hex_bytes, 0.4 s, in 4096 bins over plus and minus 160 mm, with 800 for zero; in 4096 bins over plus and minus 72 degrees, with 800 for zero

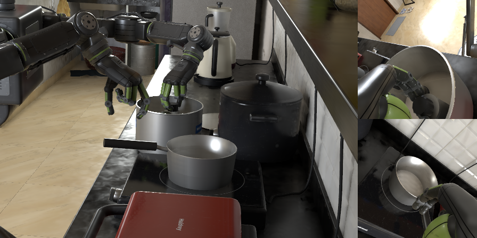R -110 417 1372, 0 100 0, 98 0 -19, 56, tips 15 11 124, 24 83 126, 7 82 126, -10 40 66, -22 39 60. L 5 508 1759, 1 100 1, 62 -1 78, 31, tips 14 -23 124, 24 -69 125, 7 -69 125, -11 -43 56, -22 -42 51. Base. Camera 635, 1 30 95, 100 -4 0

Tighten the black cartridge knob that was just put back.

8087FE7FD8008008006938008008008008008008008008008008008008008008007FD80C7FB7FA7F838691480B8027FF7FF7DB7F98007DD7FE80181C8527FA812834800800800
